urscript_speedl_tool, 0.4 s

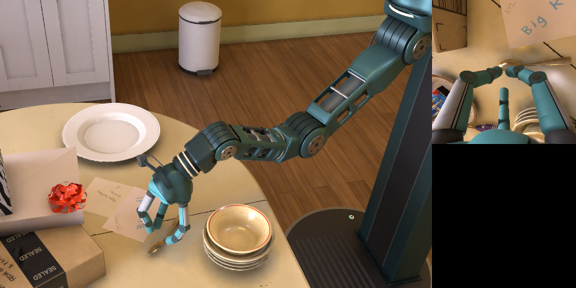R -82 873 800, -29 94 -17, 88 33 35, 27, tips 0 -12 152, 10 6 153, -35 20 153. Camera 1692, 3 62 78, 100 -5 0

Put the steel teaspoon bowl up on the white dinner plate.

speedl(in_tool([0.020, 0.008, 0.076, 0.00, 0.00, 0.01]), a=5)
rq_move(209)
set_thumb([0.000, 0.000, 0.000])
set_index([0.000, 0.000, 0.000])
set_middle([0.000, 0.000, 0.000])
